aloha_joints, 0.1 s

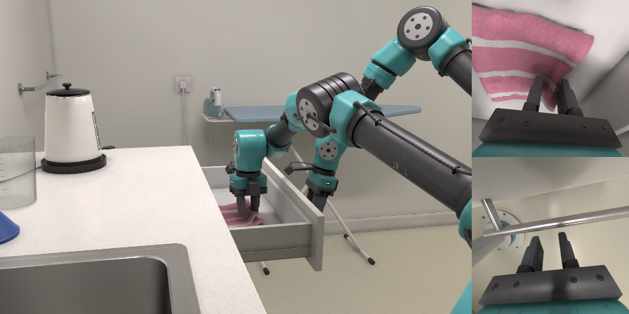R joints 4 45 110 -32 20 -26, 626 -279 793, 13 16 -98, 76 -64 0, 30. L joints -27 76 56 -21 59 7, 748 -113 803, 0 0 -100, -53 -85 0, 28. Camera -2 897 1289, 60 -76 -26, -79 -62 0
[-0.471, 1.332, 0.970, -0.363, 1.033, 0.127, 0.30, 0.075, 0.777, 1.920, -0.557, 0.341, -0.451, 0.31]

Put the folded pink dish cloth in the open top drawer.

[-0.476, 1.320, 0.974, -0.361, 1.042, 0.128, 0.36, 0.075, 0.777, 1.920, -0.557, 0.341, -0.451, 0.32]
